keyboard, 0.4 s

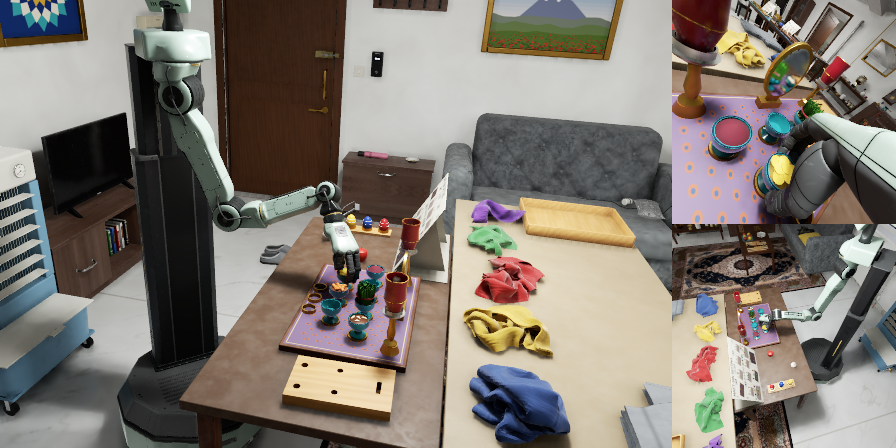R 69 789 1473, 1 100 0, 37 0 -93, 55, tips 20 17 149, 31 92 150, 8 91 150, -14 52 67. Base. Camera 1642, 2 39 92, 100 -5 0

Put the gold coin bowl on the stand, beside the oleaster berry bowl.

> r18 z10 thumb 0 -7 0 index 0 7 0 middle 0 8 0 ring 0 -1 3
